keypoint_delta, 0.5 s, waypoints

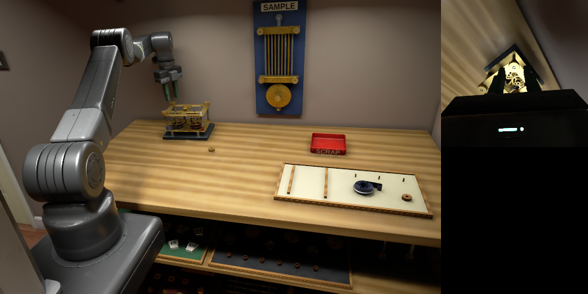R -241 448 1311, 0 100 0, 70 0 72, 34. Base. Camera 592, -4 47 88, 100 8 0

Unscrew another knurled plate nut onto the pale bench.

R500523500 B500500500
